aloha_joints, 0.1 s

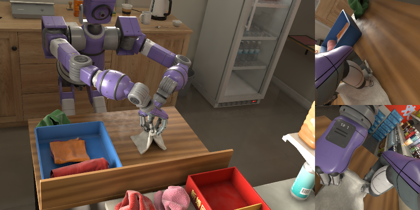R joints 120 -7 -89 37 115 -60 -53, 610 167 90, 6 2 -100, 1 100 2, 0, tips 14 34 125, 20 50 125, 5 49 126, -13 47 122. L joints 95 55 -65 103 91 -64 -55, 526 168 39, 27 9 -96, 1 100 10, 0, tips 14 -37 126, 20 -52 126, 3 -51 127, -12 -47 122. Torso joints 340. Base. Camera 1634 -404 927, -75 41 -52, 39 91 16
[1.660, 0.965, -1.140, 1.806, 1.582, -1.115, -0.963, 0.00, 0.014, -0.037, 0.126, 0.020, -0.052, 0.126, 0.003, -0.051, 0.127, -0.012, -0.047, 0.122, 2.097, -0.131, -1.561, 0.651, 2.008, -1.055, -0.933, 0.00, 0.014, 0.034, 0.125, 0.020, 0.050, 0.125, 0.005, 0.049, 0.126, -0.013, 0.047, 0.122, 0.340, 0.000, 0.000, 0.000]

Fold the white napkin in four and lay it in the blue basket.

[1.686, 0.970, -1.116, 1.804, 1.643, -1.164, -0.942, 0.00, 0.016, -0.060, 0.117, 0.020, -0.041, 0.121, 0.004, -0.042, 0.122, -0.012, -0.048, 0.122, 2.108, -0.135, -1.553, 0.639, 2.011, -1.074, -0.932, 0.00, 0.017, 0.056, 0.117, 0.020, 0.038, 0.121, 0.005, 0.042, 0.122, -0.013, 0.047, 0.122, 0.340, 0.000, 0.000, 0.000]
